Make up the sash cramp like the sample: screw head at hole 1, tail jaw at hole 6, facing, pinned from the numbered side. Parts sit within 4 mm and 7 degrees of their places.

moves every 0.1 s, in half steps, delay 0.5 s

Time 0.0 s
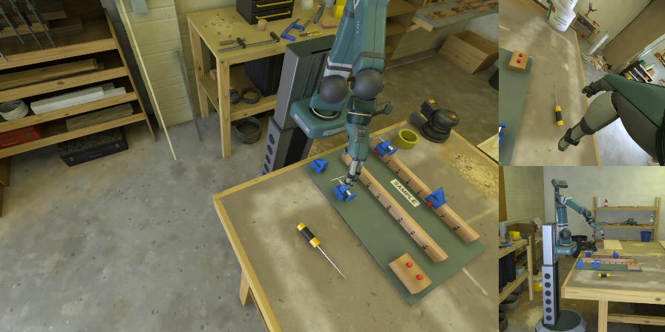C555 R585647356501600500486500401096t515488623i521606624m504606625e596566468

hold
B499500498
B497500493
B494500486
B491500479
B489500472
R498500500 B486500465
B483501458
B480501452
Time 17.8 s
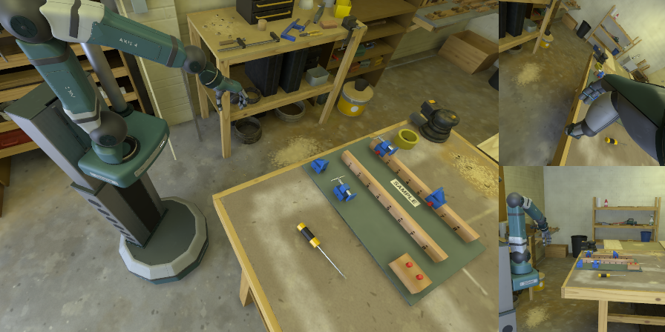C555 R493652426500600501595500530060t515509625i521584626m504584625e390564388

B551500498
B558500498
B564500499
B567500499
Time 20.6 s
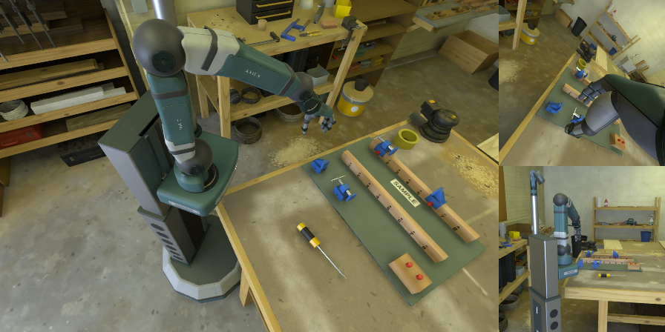C555 R569653399501600499595500531054t515513625i521582626m504582626e464564362

R581592454489496494500t500505500i500495500m500497500
R575594451489496494500t500498501i500501500m500501500
R567596450489496494500i501500500m500499500
R553586452489496496500i500501500
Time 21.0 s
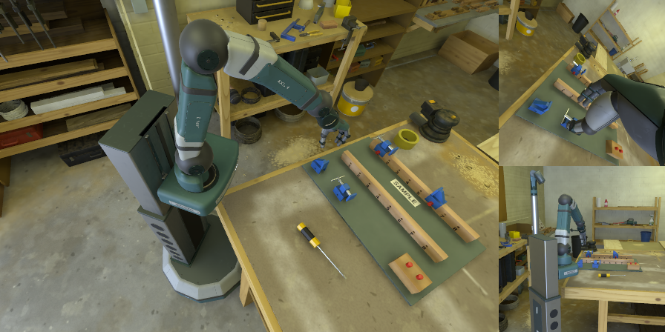C555 R589669392503600491594500533044t515518624i521577625m504577625e490567368

R538572459491496495500t500499500m500499500
R522546474
R511526484498500498500
R505510491
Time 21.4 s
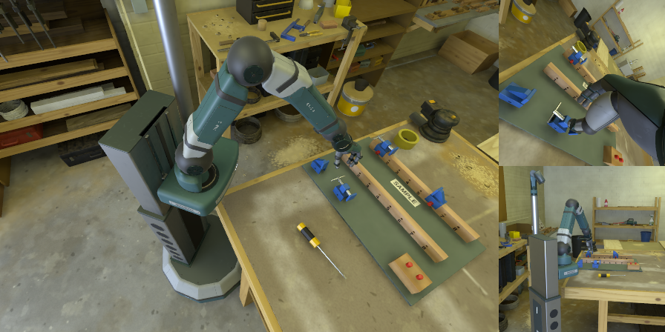C555 R605688383507598483593500536042t515519624i521576625m504576625e512576369

R501504496
hold
hold
hold
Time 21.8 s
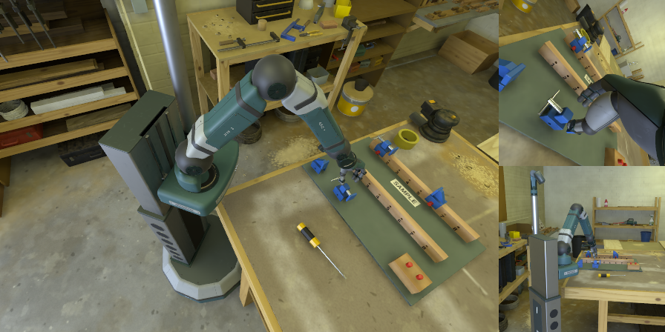C555 R611699377508597479593500537042t515518624i521575625m504575625e521582368

R500516500
R498534502500498498500
R498542502
R500538500
R500530500
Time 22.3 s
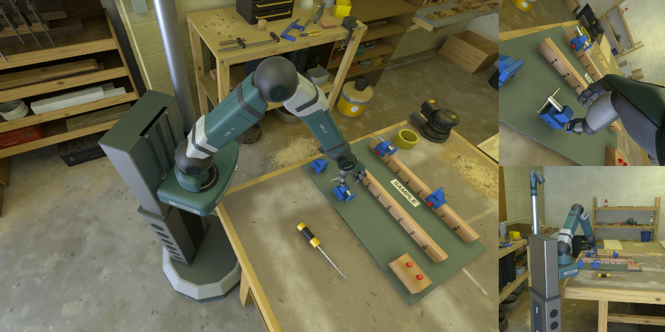C555 R611700376508597478593500537042t515518624i521575625m504575625e522583368

R500520500
hold
hold
Rt500505500i500495500m500495500
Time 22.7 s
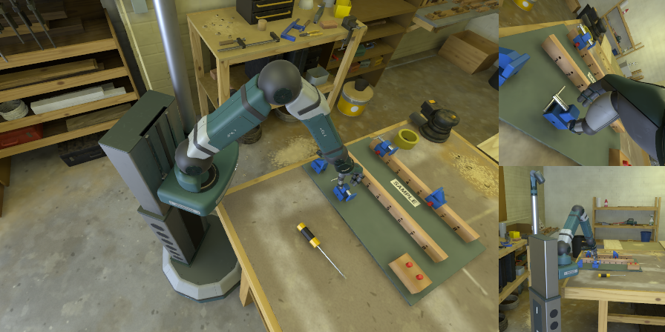C555 R611707376509597478592500538042t515518624i521575625m504575625e526587368

hold
Rt500505500i500495500m500495500
Rt500504500i500495500m500495500
Rt500504500i500495500m500495500
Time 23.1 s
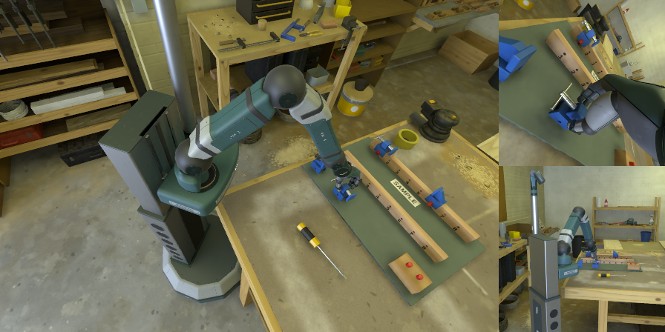C555 R611710376509597478592500538042t515518624i521575625m504575625e528588369

Rt500504500i500495500m500495500
Rt500504500i500495500m500495500
Rt499500500i500495500m500495500
Rt500504499i500498499m500499499
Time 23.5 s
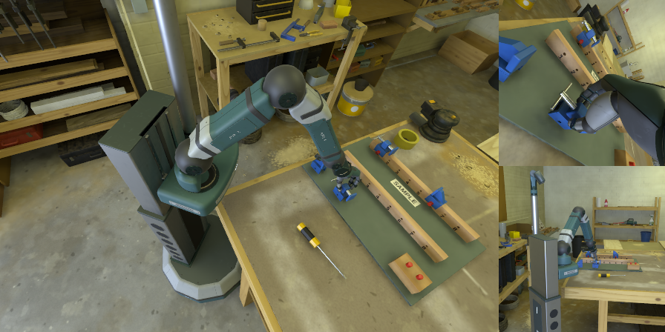C555 R611710376509597478592500538033t515523624i521570625m504570625e528588369

Rt501511497i500495498m500498498
Rt502518495i500491497m500496498
Rt501519495i499489497m500494498
R500500500500502502500
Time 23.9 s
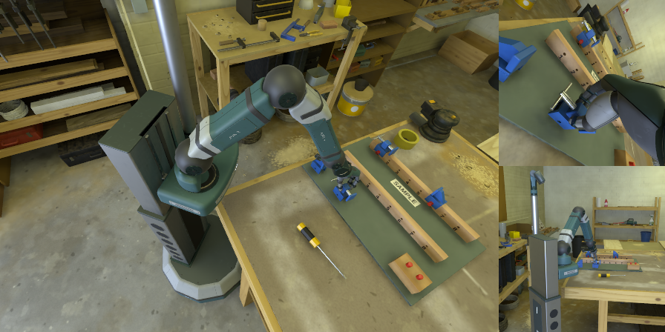C555 R611710376510597478592499538024t515525625i521564626m504564626e528588369

R502500500505506503500m500494498
R502500498509514505500
R501500496513520504500
R503500495515522504500
R502500498511516504500
R502500498507510503500
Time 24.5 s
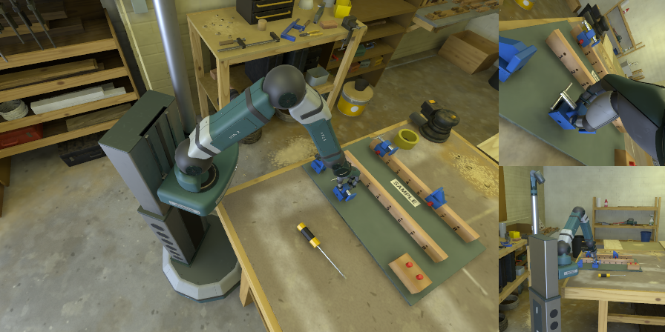C555 R611710376509597478593500538021t515528624i521564625m504564625e528588369

hold
hold
hold
R503482504t502524492i500485495m500493498
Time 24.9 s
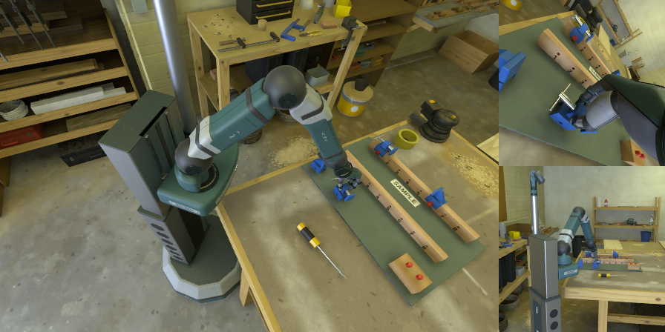C555 R611710376504599486597500526021t515528624i521563625m504564625e528588368

R508462513500498500500t502525491i500484494m500492497
R523444543500490498500t502527491i500483494m501490497
R537440573498484498500t502526491m501490496
R549444595498480498500
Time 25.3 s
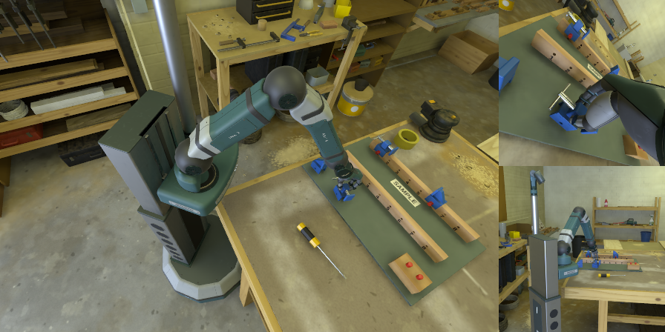C555 R611710376502599489598500522021t515528624i520563625m504563625e528588368

R554452604498480498500
R555454606498480498500
R552460605498480498500
R544480590498484498500
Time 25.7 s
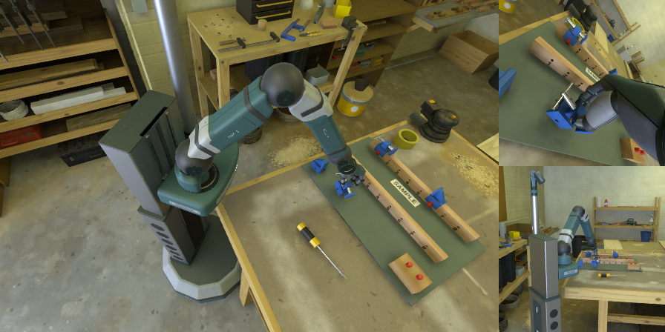C555 R614703382503599489597500526020t515528624i522563625m504564626e525586371

R532500568500490498500
R517512538
R504512513
R498506500500500500500
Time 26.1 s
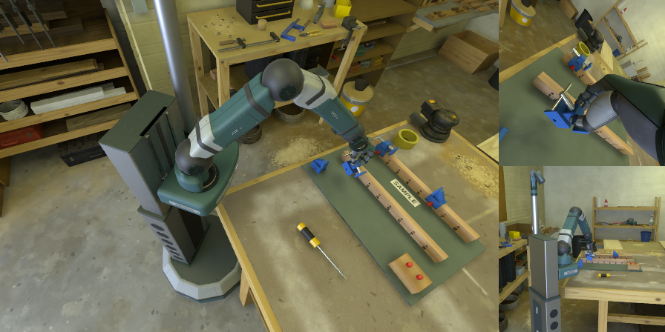C555 R626693403505599487592500540020t515528624i522563625m504564626e529591379

R498500498
hold
hold
hold
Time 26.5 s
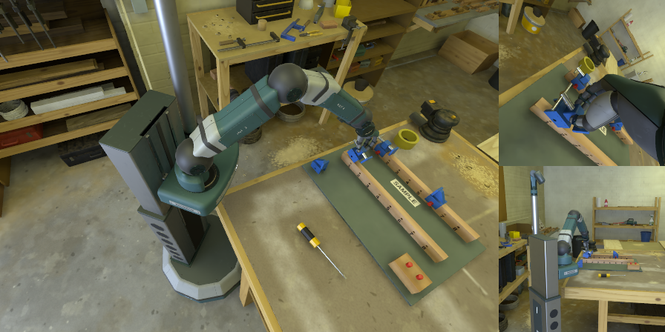C555 R632694414506599487589500546020t515528624i522563625m504564626e532596383

hold
hold
hold
hold
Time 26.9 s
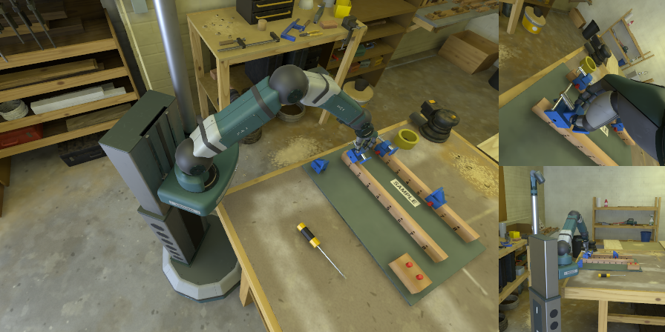C555 R632695414506599487589500546020t515528624i522563625m504564626e533597383

hold
R498494498t503527491i498483494m500490496
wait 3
R500486500
R500478498500500498500
R501480494499500496500
R502488489501500496500
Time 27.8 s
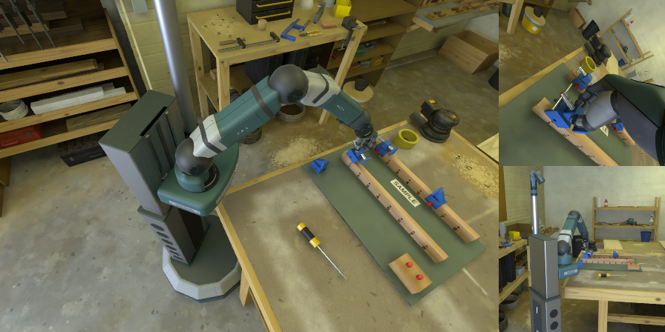C555 R632695414506599487589500546020t516528625i522563625m504564626e532596383

R502496489501500496500
hold
hold
R500494500500500500500
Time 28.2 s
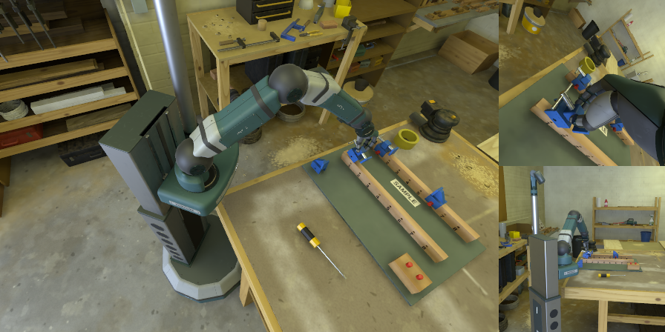C555 R632693414507599487589500546020t516528625i521563625m504564626e532595382

hold
hold
hold
R498502500498498500500
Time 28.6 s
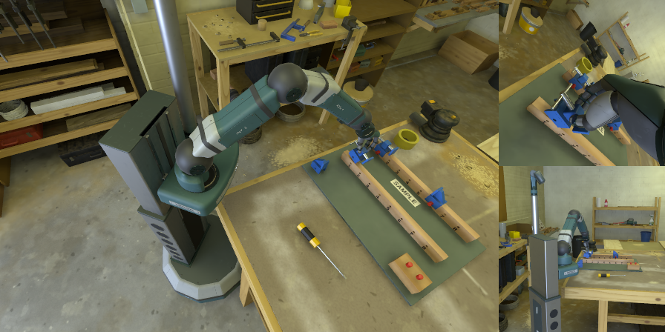C555 R633693413509599487589497546020t516528625i521563625m504564626e531595382

R496508503496496499500
R496512503498496498500
R498512502
R500516500
R500520500
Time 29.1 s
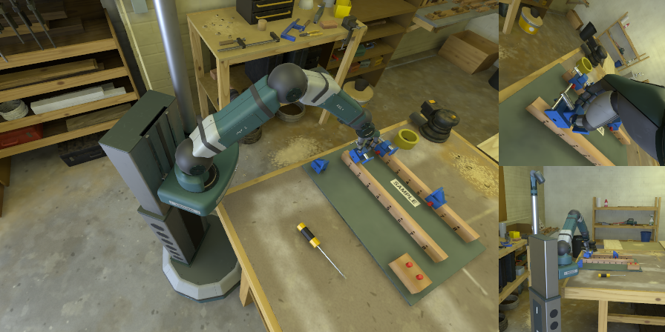C555 R633693413509599487589498546020t516528625i521563625m504564626e532595382

R498524500
R496520501
R496512503
R496510503500498500500t502520494i499486496m501492497
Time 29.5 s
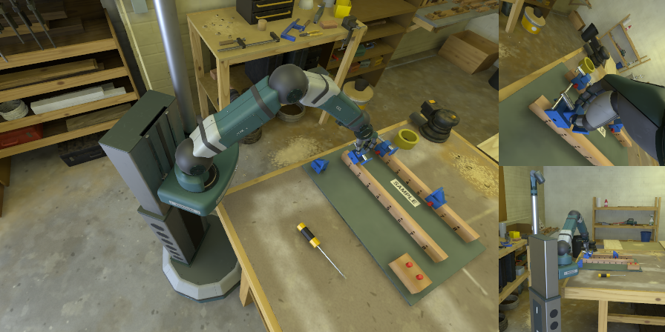C555 R633696413510599486588498548020t516528625i521563625m504564626e533597382

R497510505t501507498i500495499m500497499
R495506507t500499500i500501500m500501500
R495506505t499497500i500503500m500504500
R496504503t499496500i500505500m500505500
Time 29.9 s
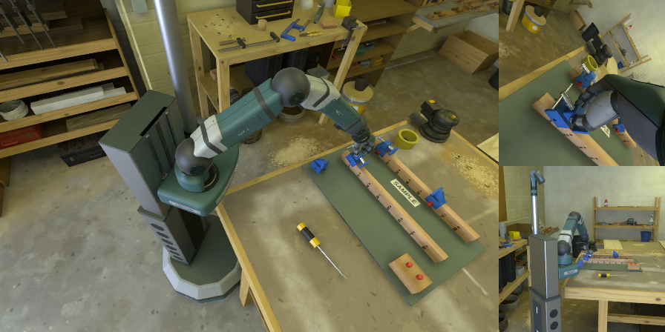C555 R633702413510599486588498548020t516528625i521563625m504564626e534599383

Rt499493499i500508499m500508499
Rt499495500m500506500
Rt500498500i499503500m500503500
hold
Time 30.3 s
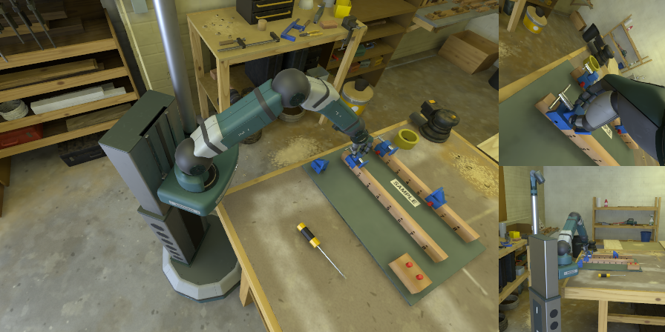C555 R632703415510599486587498549024t516526625i522565626m504565626e535600384

R500496500t500501500
R500480500
R498460500498496500500
R496446501490486502500
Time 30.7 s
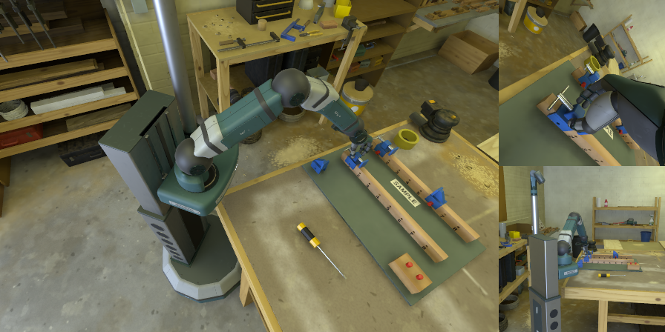C555 R632704415510599486587498549038t515520624i522573625m504572625e535600384

R494442503480474501500
R490444504468458503500
R482446501460444503500
R474452500458438503500
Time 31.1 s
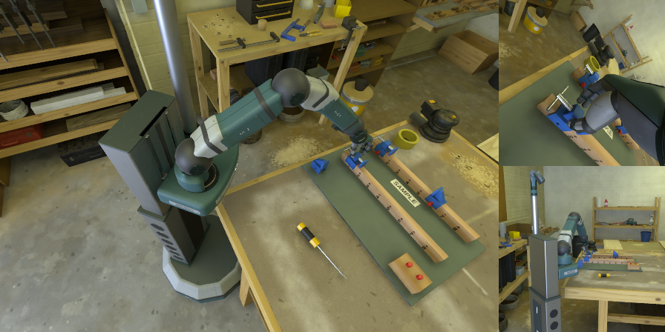C555 R632701415510599486587498549037t515521625i521573626m504573625e533598383

R465460498460438505500
R461470495461438507500
R458476493463436506500
R454484494465434506500
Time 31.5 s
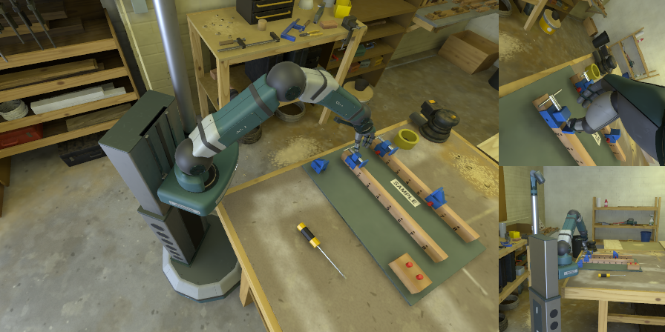C555 R630689415514595472573510567037t515521625i521572626m504573625e529593384

R452492492466434506500t500495500i500505500m500505500
R454498490469434507500t500489500i500511500m500511500
R454502490469432507500m500510500
R456506489471430509500
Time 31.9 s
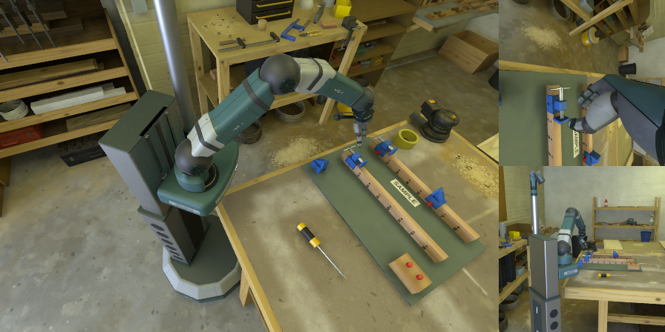C555 R623681414528585455536534587037t515521625i521572626m504573625e525589384

R455510487473430509500
R455514487475432510500
R455518487477430510500
R457522485480430512500
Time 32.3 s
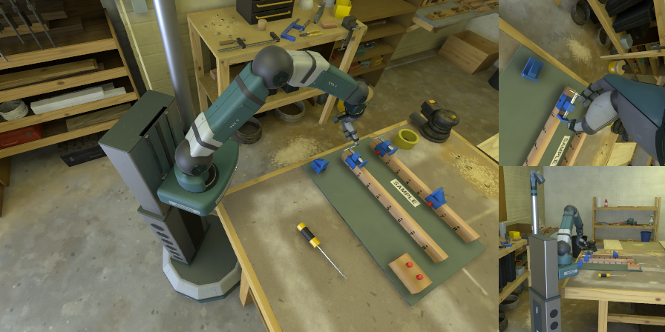C555 R614679412548575454492556583051t515514625i521580626m504580625e520584384

R459528485482430511500
R459534485484428513500
R461540486484428515500
R467544487488438514500
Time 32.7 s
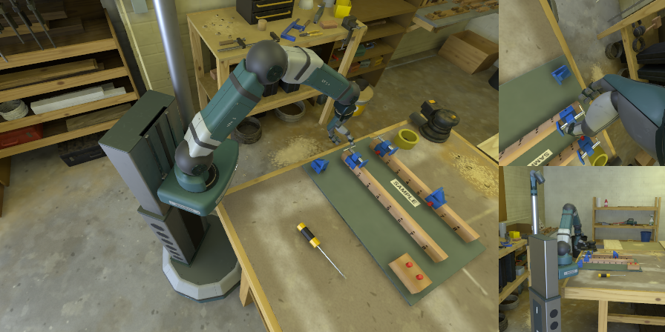C555 R606681411562571467456567560058t515510625i521583626m504584625e517582384

R474544490492448512500
R483534493495466509500
R489520496497482505500
R495510497498492502500
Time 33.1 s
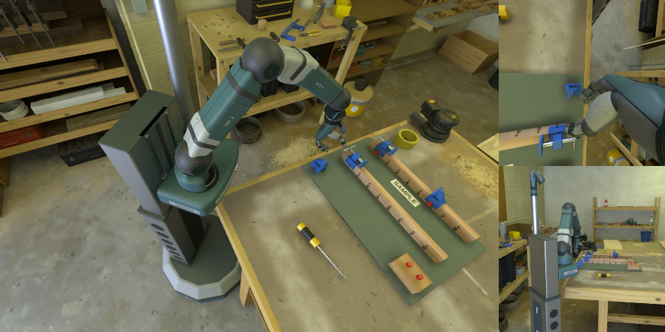C555 R596688408567574495427567513058t515510625i521583626m504584625e515581383

R498504498
R500502500
R500500500500500500500
R500500500
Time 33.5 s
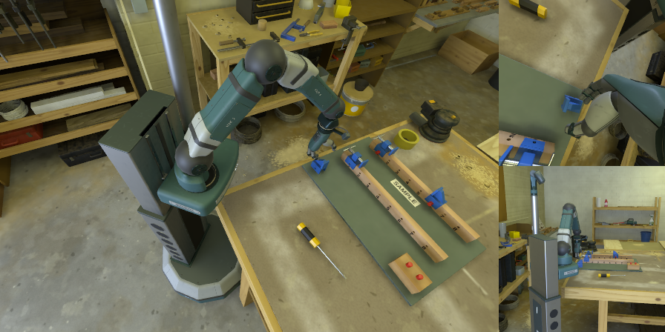C555 R591696408560579511422561486058t515510625i521583626m504584625e517582383

hold
hold
R500522500
R500548500
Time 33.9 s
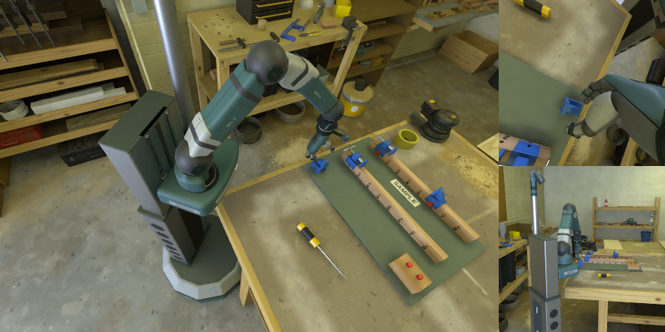C555 R590697407559580513422560483058t515510625i521583626m504584625e517582383

R500564502
R500566500t500505500i500496500m500495500
R500554500
R500538498t500501500i501500500m500499500
R500522500t501505500i500498500m500499500
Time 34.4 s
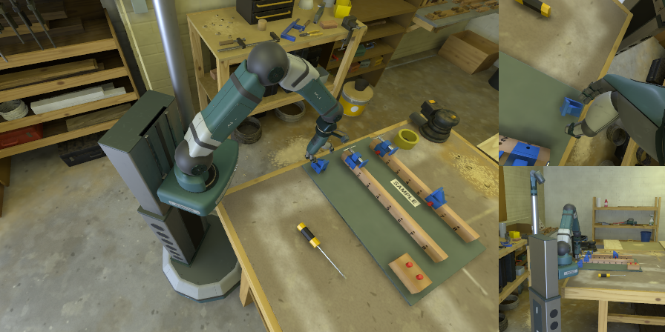C555 R590702407559580513422560483058t515510625i521583626m504584625e520585384

R500510500500502500500t501509499i500495499m500498499
R501502504500514500500
R503502508500528500500t501500500i501500500m500499500
R508502511500544500500t501498500i500502500
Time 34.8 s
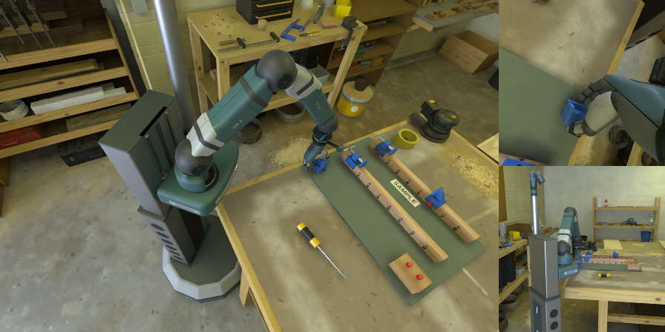C555 R591713408559580513422560483051t515514625i521580626m504580625e524589386

R512502512500560500500t501498500
R518500513500572500500t501499500
R522500512500580500500m499497500
R524500510500584500500
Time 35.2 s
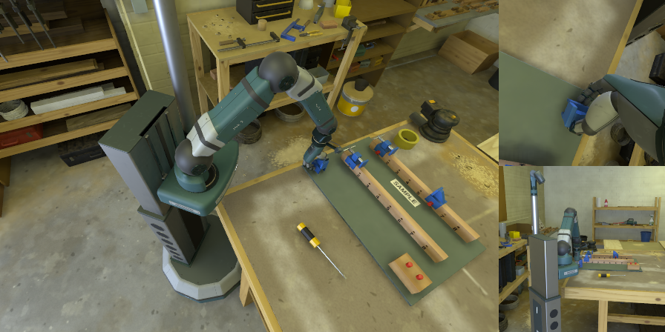C555 R591715408560580507421560491046t514517624i521576625m504580625e526591387

R523500506500584498500m499496500
R525500502502584498500m500496500
R524500498500584498500t501501501m500496500
R525500494500584500500
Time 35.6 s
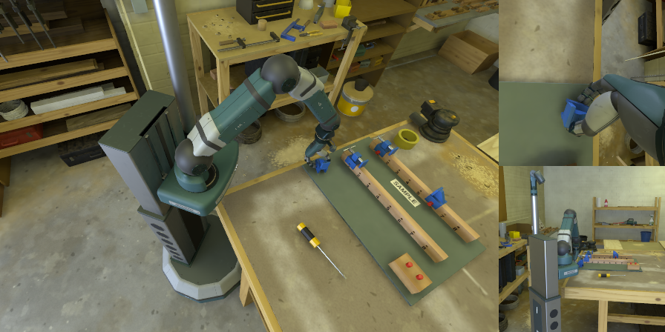C555 R593715409557580482424560524050t515515624i521578625m504581625e528594389

R523500490500584500500m500495499
R520502486500584498500t501502500
R519502483500584498500t500501499m500496499
R517502481500584498500t500505499i500497500m500497499
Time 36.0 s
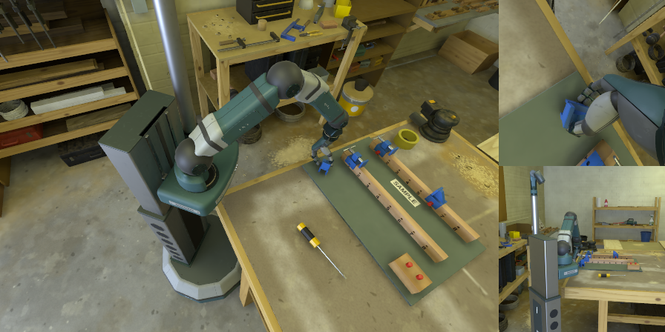C555 R597715409537580452451560563050t515514624i521578625m504580626e532599391

R515500479500584498500t500507499i500496500
R510500478500584500500
R506500477500584500500t501507500i500497500m500496500
R504500475500582500500t500504500
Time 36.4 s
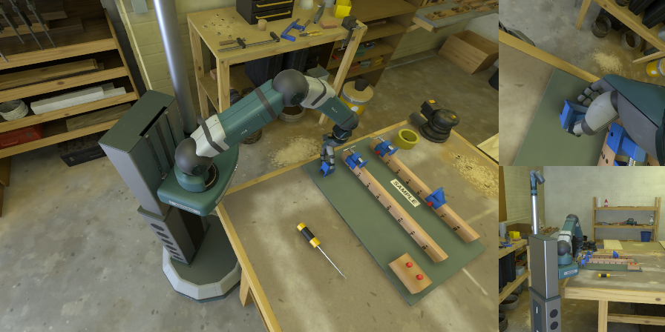C555 R601715406498580440503560580051t515513625i521578625m504579626e537605389

R500500476500580500500t500502500i500500501
R497500480500572500500t500499500i500502500
R495500485500558500500m499498500
R496500489500538500500t500499500
